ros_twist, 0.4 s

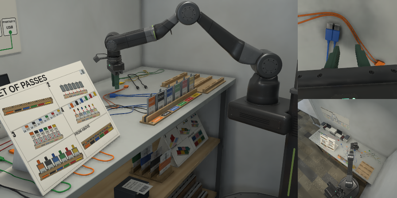R 606 455 948, 5 -6 -100, 93 -35 7, 34. Base. Camera -723 1481 1413, 69 -65 -31, -69 -73 0

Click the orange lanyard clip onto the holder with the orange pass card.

twist: {linear: {x: 0.044, y: -0.080, z: 0.009}, angular: {x: -0.19, y: -0.06, z: 0.66}}
gripper: {position: 0.034}
cmd_vel: {linear: {x: 0.000, y: 0.000}, angular: {z: 0.000}}
